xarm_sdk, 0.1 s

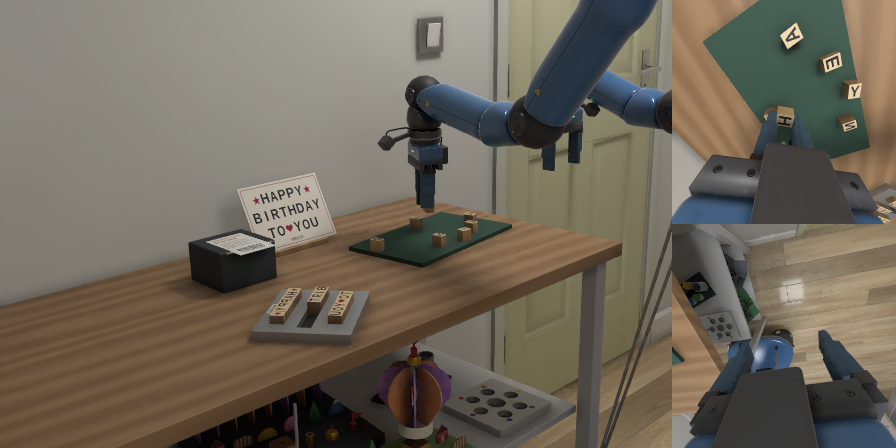R 550 -292 97, 0 0 -100, 0 -100 0, 94. L 608 119 75, 0 0 -100, -85 52 0, 21. Base. Camera -537 1363 505, 73 -63 -27, -66 -75 -4
right.set_servo_cartesian([549.7, -291.8, 97.2, -179.9, 0.1, 0.0])
right.set_gripper_position(850)
left.set_servo_cartesian([608.4, 119.0, 74.8, -179.9, 0.2, -121.3])
left.set_gripper_position(194)
base.move(0.0, 0.0, 0.0)

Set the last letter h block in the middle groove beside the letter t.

right.set_servo_cartesian([549.5, -291.2, 97.6, -180.0, 0.0, 0.0])
left.set_servo_cartesian([588.7, 167.6, 81.4, -180.2, -0.1, -114.3])
left.set_gripper_position(5)
base.move(0.2, -0.1, 0.0)
